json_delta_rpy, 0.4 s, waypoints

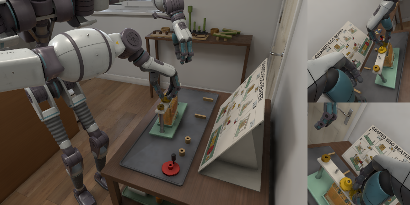R 612 160 162, 4 2 -100, 75 66 4, 8, tips 22 43 153, 34 70 154, 9 72 154. L 517 398 215, 0 0 -100, -91 41 0, 35, tips 21 -30 153, 34 -86 155, 9 -86 155. Base. Camera 1102 -402 605, -59 60 -54, 74 67 -6

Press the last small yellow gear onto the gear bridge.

{"right": {"position": {"x": -0.1, "y": 0.0, "z": -3.9}, "rotation": {"roll": 0.0, "pitch": 0.1, "yaw": 0.0}, "grip": 0.09, "thumb": {"thumb_x": 0.0, "thumb_y": -1.8, "thumb_z": 0.1}, "index": {"index_x": 0.2, "index_y": 2.0, "index_z": 0.0}, "middle": {"middle_x": 0.0, "middle_y": 1.9, "middle_z": 0.0}}, "left": {"position": {"x": 0.1, "y": 0.0, "z": -0.8}, "rotation": {"roll": 0.0, "pitch": 0.1, "yaw": 0.0}, "thumb": {"thumb_x": -0.2, "thumb_y": 0.0, "thumb_z": 0.0}, "index": {"index_x": 0.0, "index_y": -0.1, "index_z": 0.0}, "middle": {"middle_x": 0.0, "middle_y": 0.1, "middle_z": 0.0}}, "base": {"forward": 0.0, "left": 0.2, "turn_left": 0.0}}
